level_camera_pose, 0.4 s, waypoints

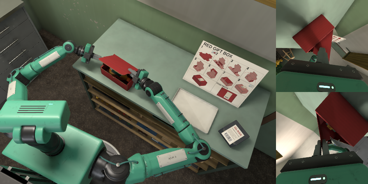R 0 931 627, -62 26 74, -30 79 -54, 6. L -170 954 724, 93 32 -18, 36 -79 50, 0. Base. Camera 1060, 5 88 46, 100 -5 0
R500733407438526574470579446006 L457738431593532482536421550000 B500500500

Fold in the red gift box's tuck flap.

R500733407437527573471579446000 L453720428578561487554444563000
